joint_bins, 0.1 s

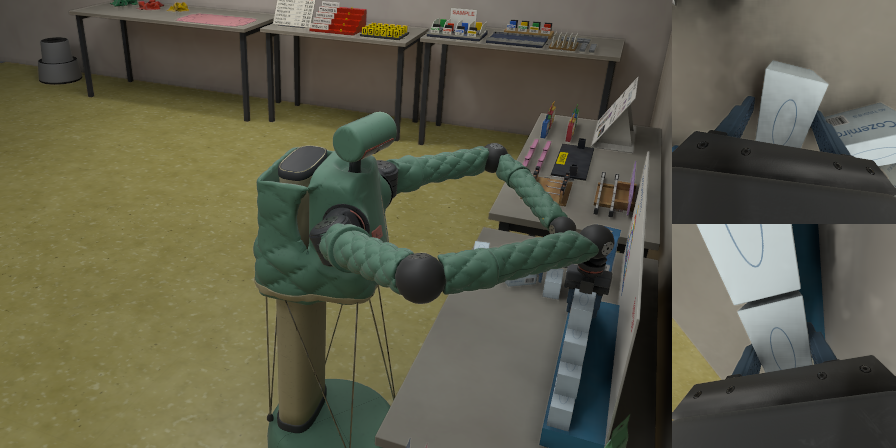R joints 118 49 -110 97 -73 89 -42, 807 -309 291, 0 -1 -100, 100 -7 0, 54. L joints 90 52 -98 110 -93 82 -34, 736 252 40, 0 0 -100, -100 3 0, 79. Torso joints 603. Base. Camera 679 -1992 1334, -29 84 -46, 94 33 1

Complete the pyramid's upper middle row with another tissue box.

128 128 128 128 128 128 128 121 128 128 128 128 128 128 128 182 128 128 128 128
